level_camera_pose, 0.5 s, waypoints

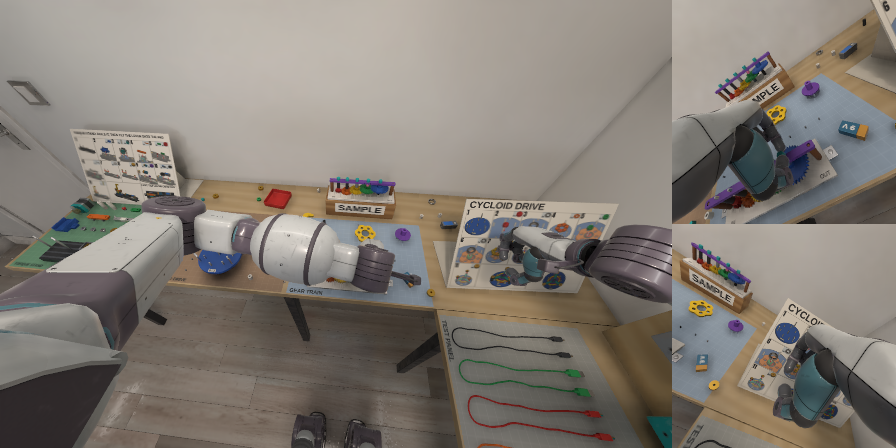R 425 496 279, 0 100 0, 14 0 99, 11, tips 24 36 133, 26 80 135, 9 54 93. L 106 634 344, 0 100 1, -10 1 -100, 0, tips 24 -44 133, 27 -73 135, 9 -55 82. Base. Head 9 50. Camera 708, 0 76 64, 100 0 0
R606624320500600500514500599011t500500500i500500500m500500500 L527658336500600501490501400000t500500500i500500500m500500500 B500500500 E500500

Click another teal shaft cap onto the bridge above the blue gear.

L527659336500600501490501400000t501495498i501505498m500500497
